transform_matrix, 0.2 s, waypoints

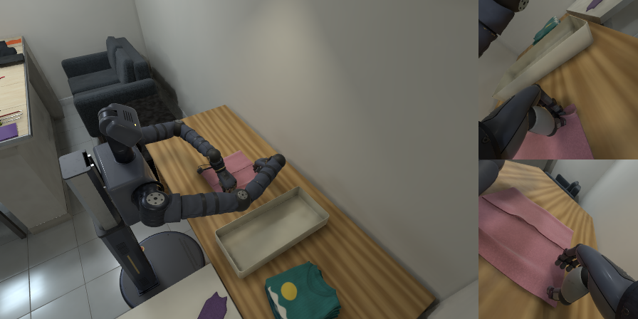R 655 -90 832, 0 6 -100, 0 100 6, 45, tips 15 17 124, 21 77 125, 4 77 125, -12 78 122, -27 80 109. L 434 -105 817, 0 -5 -100, -14 99 -5, 0, tips 15 -35 125, 22 -49 125, 5 -49 125, -13 -47 122, -27 -49 109. Base. Camera 27 -858 1896, 39 61 -69, 84 -54 0
right matrix: -1.000 0.003 -0.005 0.655 0.003 0.998 0.063 -0.090 0.005 0.063 -0.998 0.832; gripper: 0.045; thumb: 0.015 0.017 0.124; index: 0.021 0.077 0.125; middle: 0.004 0.077 0.125; ring: -0.012 0.078 0.122; little: -0.027 0.080 0.109
left matrix: -0.990 -0.140 0.003 0.434 -0.140 0.989 -0.051 -0.105 0.004 -0.051 -0.999 0.817; gripper: 0.000; thumb: 0.015 -0.035 0.125; index: 0.022 -0.049 0.125; middle: 0.005 -0.049 0.125; ring: -0.013 -0.047 0.122; little: -0.027 -0.049 0.109
base: 0.000 0.000 0.000

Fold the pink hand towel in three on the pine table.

right matrix: -1.000 0.004 -0.006 0.654 0.003 0.998 0.064 -0.090 0.006 0.064 -0.998 0.831; gripper: 0.046; thumb: 0.015 0.016 0.124; ring: -0.012 0.078 0.121; little: -0.028 0.080 0.109
left matrix: -0.990 -0.140 0.001 0.434 -0.140 0.989 -0.050 -0.105 0.006 -0.050 -0.999 0.813; thumb: 0.020 -0.076 0.103; index: 0.018 -0.026 0.113; middle: 0.005 -0.038 0.119; ring: -0.013 -0.047 0.121
